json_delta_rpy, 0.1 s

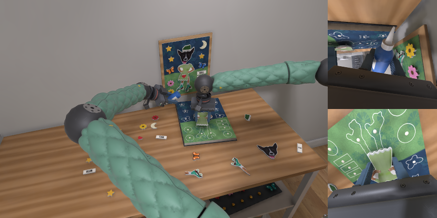R 804 27 48, 0 -1 -100, 45 89 0, 50. L 973 120 86, 15 -83 -54, 95 -3 30, 37. Base. Camera 5 417 835, 76 -19 -63, -29 -96 -7

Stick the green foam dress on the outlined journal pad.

{"right": {"position": {"x": 0.9, "y": -0.9, "z": -3.6}, "grip": 0.43}, "left": {"grip": 0.29}}
